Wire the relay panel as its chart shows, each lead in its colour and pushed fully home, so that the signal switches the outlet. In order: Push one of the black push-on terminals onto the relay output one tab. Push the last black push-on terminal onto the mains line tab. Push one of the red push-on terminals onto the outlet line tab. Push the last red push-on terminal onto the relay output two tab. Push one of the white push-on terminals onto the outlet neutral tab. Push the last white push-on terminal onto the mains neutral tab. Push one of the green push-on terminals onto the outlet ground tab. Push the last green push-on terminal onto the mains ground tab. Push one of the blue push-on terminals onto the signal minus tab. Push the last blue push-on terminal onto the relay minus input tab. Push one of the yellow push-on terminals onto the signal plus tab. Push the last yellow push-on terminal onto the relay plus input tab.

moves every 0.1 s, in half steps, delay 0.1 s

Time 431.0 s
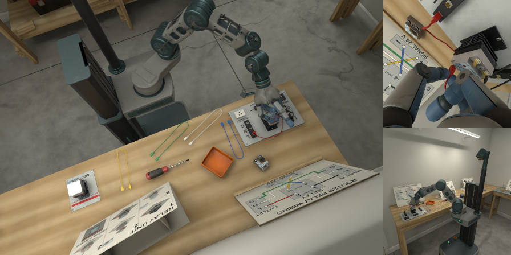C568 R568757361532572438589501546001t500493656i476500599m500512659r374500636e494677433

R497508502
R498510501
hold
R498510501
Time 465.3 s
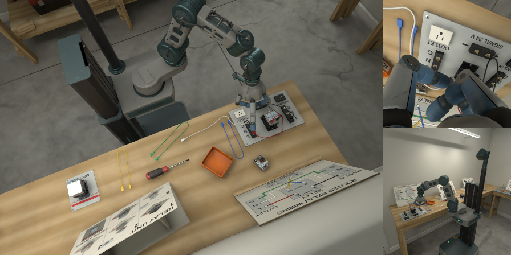C568 R547759377512595471599488500000t500493633i477500598m500513631r374500636e485667428

R471552589457458506500
R474556582457466504500
R476560570459478500500
R476564560458488495500
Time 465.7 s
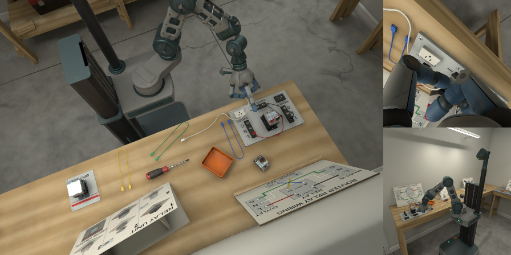C568 R542770394520583448595496531000t500493633i477500598m500513631r374500636e481667444

R477568554460496491500
R479568550462498487500
R482566542466498489500
R485564535471498490500
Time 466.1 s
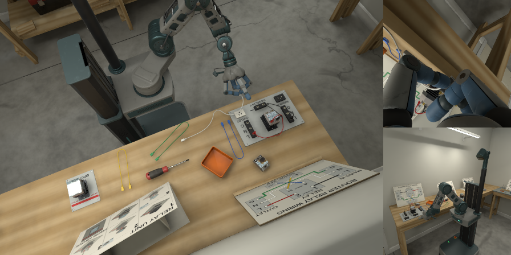C568 R538784404528564429593500536000t500493633i477500598m500513631r374500636e492678459

R490558523482500494500
R493550513492500496500
R497536505
R498524501
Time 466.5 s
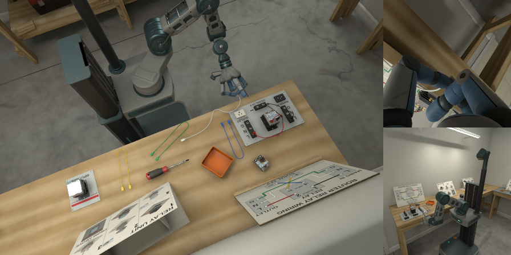C568 R536795409530555422593500536000t500493633i477500598m500513631r374500636e500695471

R500512500500500500500
hold
R500500500
hold
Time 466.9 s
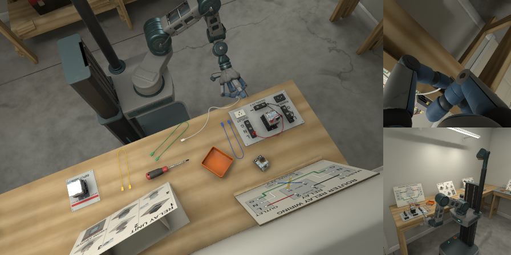C568 R536797409530554422593500536000t500493633i477500598m500513631r374500636e502698472

hold
R502486499504500502500
R502470496511500504500
R502446493519502505500
R504428489527502509500
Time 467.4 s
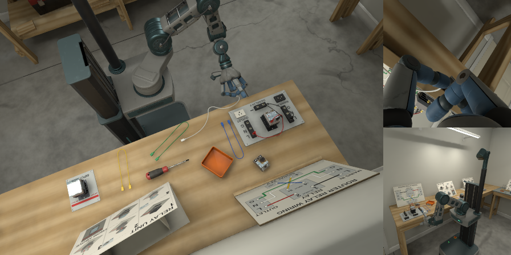C568 R536794409530557424593500536000t500493633i477500598m500513631r374500636e500693470

R509414485533504509500
R512410480535506505500
R521410468536510500500
R527414453535514493500
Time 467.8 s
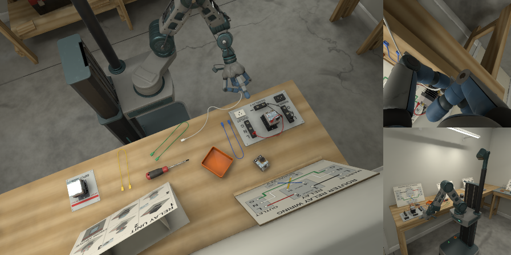C568 R537778406525574437594497533000t500493633i477500598m500513631r374500636e485672457

R534418437534522488500
R538420429533526484500
R541420426533528481500
R541422424533528481500
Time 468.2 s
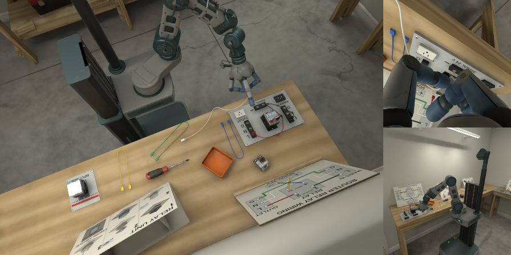C568 R544761395523585453597483518000t500493633i477500598m500513631r374500636e474664445

R542424421530530484500e514502456
R541428419528532483500
R539434418523534481500
R540438412519534479500
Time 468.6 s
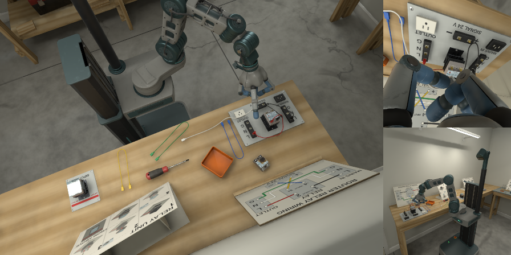C568 R552745380526591467595470491000t500493633i477500598m500513631r374500636e476664435

R540444409515536478500
R540444412515536478500
R540444412515536478500
R539446410515536478500
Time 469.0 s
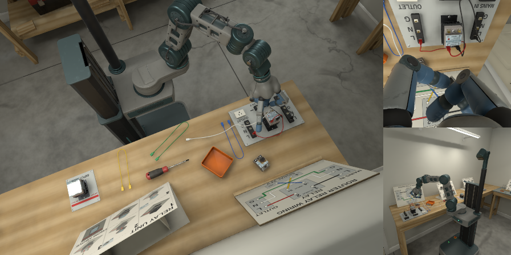C568 R561732362531591471583459463000t500493633i477500598m500513631r374500636e483665423

R533454420515532480500
R526466436513524484500
R514482463505514491500
R506494488
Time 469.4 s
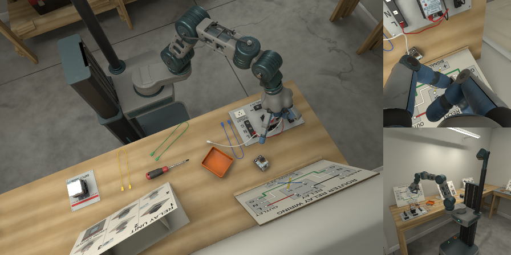C568 R568723345536589473566455440000t500493633i477500598m500513631r374500636e489668409

hold
hold
hold
R500500500
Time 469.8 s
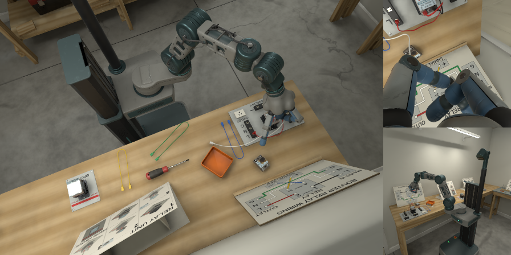C568 R569722343537589472564454439000t500493633i477500598m500513631r374500636e490668408

hold
hold
hold
hold
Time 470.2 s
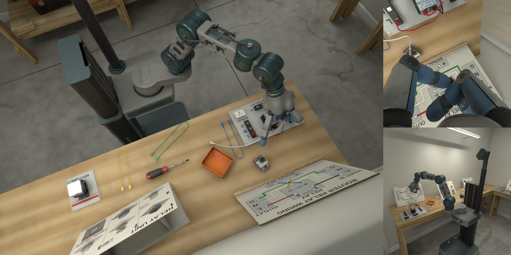C568 R569722343537589472564454439000t500493633i477500598m500513631r374500636e490668408

hold
hold
hold
hold
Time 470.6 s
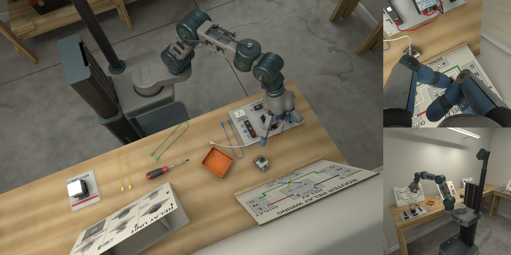C568 R569722343537589472564454439000t500493633i477500598m500513631r374500636e490668408

hold
hold
hold
hold
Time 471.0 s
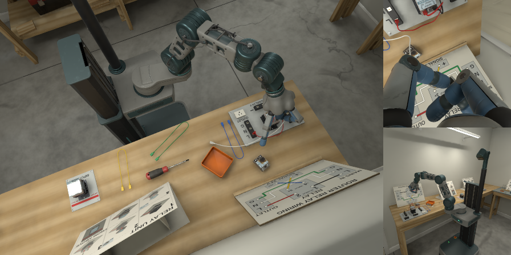C568 R569722343537589472564454439000t500493633i477500598m500513631r374500636e490668408

hold
hold
hold
hold
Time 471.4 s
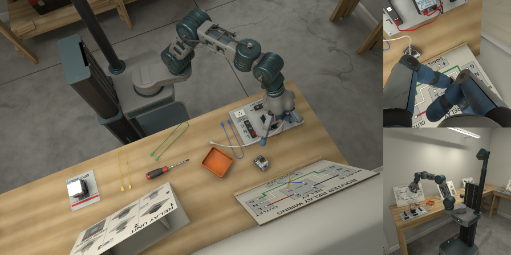C568 R569722343537589472564454439000t500493633i477500598m500513631r374500636e490668408

hold
hold
hold
hold
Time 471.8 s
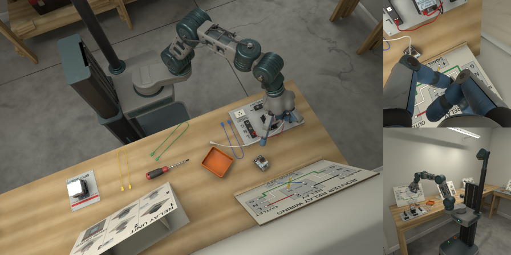C568 R569722343537589472564454439000t500493633i477500598m500513631r374500636e490668408

hold
hold
hold
hold
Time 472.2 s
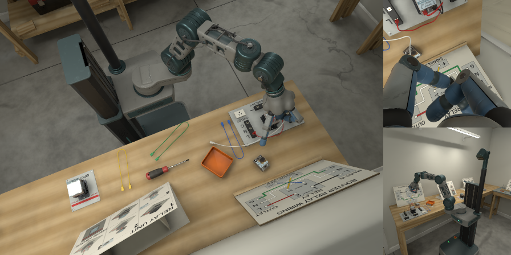C568 R569722343537589472564454439000t500493633i477500598m500513631r374500636e490668408

hold
hold
hold
hold
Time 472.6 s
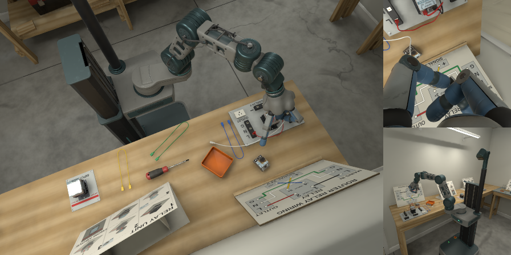C568 R569722343537589472564454439000t500493633i477500598m500513631r374500636e490668408

hold
hold
hold
hold
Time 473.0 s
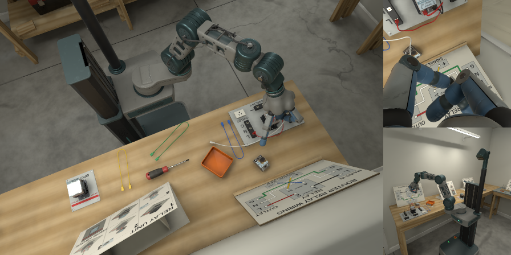C568 R569722343537589472564454439000t500493633i477500598m500513631r374500636e490668408

hold
hold
hold
hold
